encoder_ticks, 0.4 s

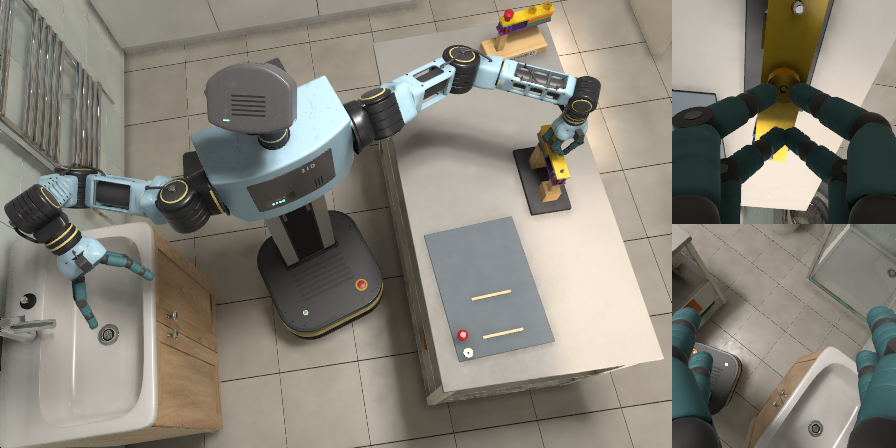R joints 106 134 -42 129 132 -98 78, 219 -406 1357, 66 16 -73, 34 -93 10, 112, tips 19 -66 131, 19 66 131, -19 66 131, -19 -66 131. L joints -46 62 57 68 74 -86 -144, 220 715 977, 8 -2 -100, 16 99 0, 7, tips 19 11 130, 19 -12 130, -19 -5 130, -19 6 130. Torso joints 809. Base. Camera 668 -76 2379, -35 10 -93, 44 90 -7
3251,3572,1573,3515,3545,931,2936,112,19,-66,131,19,66,131,-19,66,131,-19,-66,131,1519,2751,2696,2825,2889,1066,415,7,19,11,130,19,-12,130,-19,-5,130,-19,6,130,809,0,0,2048

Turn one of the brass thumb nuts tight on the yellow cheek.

3251,3572,1573,3515,3545,931,2937,112,19,-66,131,19,66,131,-19,66,131,-19,-66,131,1554,2738,2693,2826,2836,1069,787,18,19,17,131,19,-17,131,-19,-16,131,-19,16,131,809,0,0,2048
